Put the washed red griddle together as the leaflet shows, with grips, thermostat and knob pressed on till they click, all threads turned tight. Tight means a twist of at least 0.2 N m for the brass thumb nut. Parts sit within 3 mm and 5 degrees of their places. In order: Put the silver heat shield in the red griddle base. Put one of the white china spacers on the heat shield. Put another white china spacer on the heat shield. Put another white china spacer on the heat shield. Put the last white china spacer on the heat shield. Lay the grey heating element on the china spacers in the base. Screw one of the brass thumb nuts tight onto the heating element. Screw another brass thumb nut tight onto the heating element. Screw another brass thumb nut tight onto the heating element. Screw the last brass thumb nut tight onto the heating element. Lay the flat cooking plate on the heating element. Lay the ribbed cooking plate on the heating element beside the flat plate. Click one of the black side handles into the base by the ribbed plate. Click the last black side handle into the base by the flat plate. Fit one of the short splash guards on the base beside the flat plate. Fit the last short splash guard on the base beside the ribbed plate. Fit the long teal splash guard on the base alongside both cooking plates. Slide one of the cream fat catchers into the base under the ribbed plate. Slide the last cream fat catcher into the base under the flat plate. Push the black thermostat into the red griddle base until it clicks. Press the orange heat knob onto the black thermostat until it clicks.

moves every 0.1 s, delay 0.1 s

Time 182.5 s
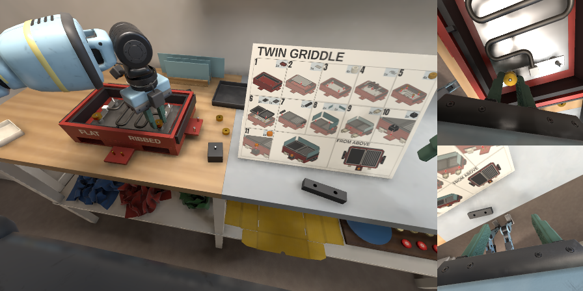C550 R599564291500600500591500458080e640528229 L455592347500600501566499575025e394534300 E510550

L501500501500518500500e502498501
L501500501500518500500
L501500501500518500500
L501500501500518500500
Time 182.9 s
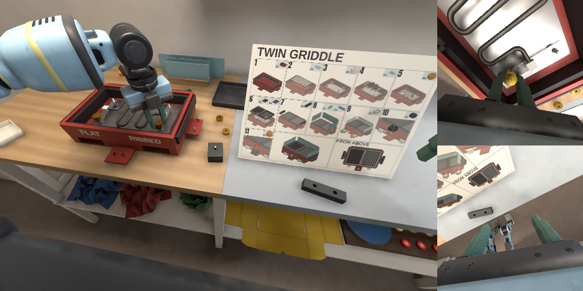C550 R599564291500600500591500458080e640528229 L455593348500600500584499554025e394535300 E510550

L501500501500518500500
L501500501500519500500
L501500501500519500500
L501500501500517500500e502497501
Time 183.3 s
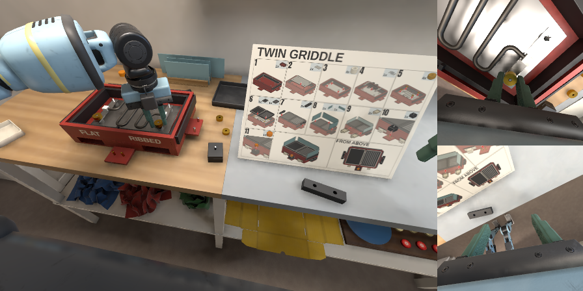C550 R599564291500600500591500458080e640528229 L455593348501600500596499529025e394535300 E510550

L501500501500513500500
L501500500500509500500
L501500500500507500500
L501500500500506500500
